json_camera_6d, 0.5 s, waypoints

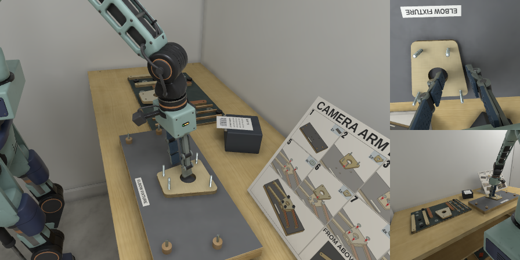R -38 86 746, 6 80 60, -56 -47 68, 48. Base. Camera 541, 5 -84 -53
{"arm": {"position": [-0.038, 0.086, 0.746], "rotation": [-0.823, 0.379, -0.424, -0.565, -0.467, 0.680], "gripper": 0.048}, "base": [0.000, 0.000, 0.000]}

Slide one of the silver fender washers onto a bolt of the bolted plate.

{"arm": {"position": [-0.055, 0.007, 0.772], "rotation": [-0.817, 0.299, -0.493, -0.576, -0.465, 0.673], "gripper": 0.042}, "base": [0.000, 0.000, 0.000]}
